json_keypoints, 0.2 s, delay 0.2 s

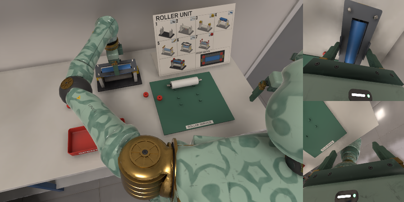R 350 -177 1067, 0 0 -100, -9 -100 0, 110. L 559 435 970, -1 0 -100, 96 29 -1, 79. Base. Camera -5 225 1584, 52 3 -85, 7 -100 0
{"right": {"points": [350.8, -177.1, 1187.4, 355.9, -111.9, 1067.7, 344.6, -241.4, 1067.2]}, "left": {"points": [559.6, 435.4, 1089.8, 606.3, 449.9, 969.5, 511.2, 421.0, 970.2]}, "base": [0.0, 0.0, 0.000]}

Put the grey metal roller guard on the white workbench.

{"right": {"points": [350.7, -177.1, 1187.4, 355.8, -111.9, 1067.7, 344.5, -241.4, 1067.2]}, "left": {"points": [559.5, 434.8, 1101.1, 601.3, 447.8, 980.8, 515.7, 421.9, 981.4]}}
